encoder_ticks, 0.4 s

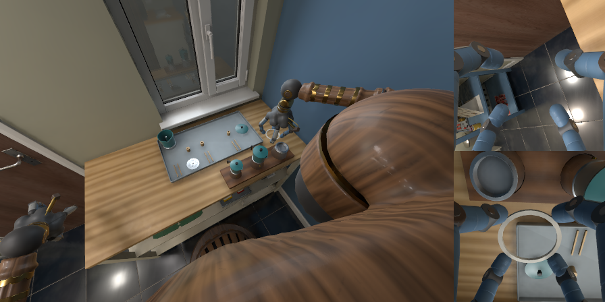R joints 95 87 -106 122 79 -78 -17, 457 -532 195, 1 0 -100, 70 72 1, 79, tips 0 -48 179, 49 0 179, 0 50 179, -49 0 179. L joints -68 -49 71 127 11 -73 120, 560 577 155, 59 40 -70, 28 -92 -29, 90, tips 0 55 179, 54 0 179, 0 -55 179, -54 0 179. Torso joints 467. Base. Head -29 57. Camera 95 -35 859, 48 -26 -84, -48 -88 0
3131,3041,843,3439,2945,1166,1852,79,0,-48,179,49,0,179,0,50,179,-49,0,179,1277,1491,2854,3493,2172,1217,3410,90,0,55,179,54,0,179,0,-55,179,-54,0,179,467,0,0,2048,1722,2691

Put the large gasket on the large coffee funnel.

3213,3045,806,3426,2932,1198,1764,77,0,-48,179,49,0,179,0,49,179,-48,0,179,1274,1492,2856,3492,2173,1215,3410,90,0,55,179,54,0,178,0,-54,179,-54,0,178,466,0,0,2048,1722,2691
